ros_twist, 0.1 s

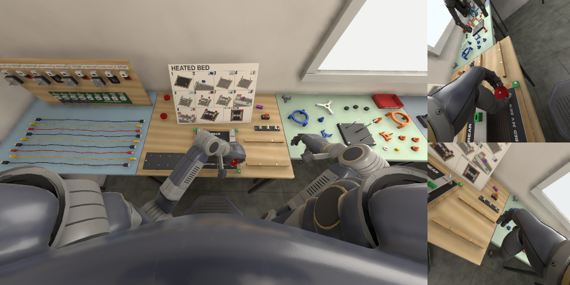R 321 -340 153, 0 0 -100, 100 0 0, 67, tips 15 5 124, 24 87 125, 6 88 125, -10 40 66, -21 40 59. L 315 -92 62, 0 0 -100, -22 98 0, 29, tips 21 -24 124, 24 -68 125, 6 -68 125, -10 -43 56, -22 -42 51. Base. Head 0 63. Camera 94 0 685, 45 0 -89, 0 -100 0

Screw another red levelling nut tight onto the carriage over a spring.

right_twist: {linear: {x: 0.000, y: 0.000, z: 0.000}, angular: {x: 0.00, y: 0.00, z: 0.00}}
right_gripper: {position: 0.067}
right_thumb: {thumb_x: 0.000, thumb_y: 0.000, thumb_z: 0.000}
right_index: {index_x: 0.000, index_y: 0.000, index_z: 0.000}
right_middle: {middle_x: 0.000, middle_y: 0.000, middle_z: 0.000}
right_ring: {ring_x: 0.000, ring_y: 0.000, ring_z: 0.000}
right_little: {little_x: 0.000, little_y: 0.000, little_z: 0.000}
left_twist: {linear: {x: 0.001, y: -0.010, z: 0.010}, angular: {x: -0.07, y: -0.06, z: -0.45}}
left_gripper: {position: 0.014}
left_thumb: {thumb_x: 0.000, thumb_y: 0.000, thumb_z: 0.000}
left_index: {index_x: 0.000, index_y: 0.000, index_z: 0.000}
left_middle: {middle_x: 0.000, middle_y: 0.000, middle_z: 0.000}
left_ring: {ring_x: 0.000, ring_y: 0.000, ring_z: 0.000}
left_little: {little_x: 0.000, little_y: 0.000, little_z: 0.000}
cmd_vel: {linear: {x: 0.000, y: 0.000}, angular: {z: 0.00}}
head: {pan: 0.00, tilt: 0.00}
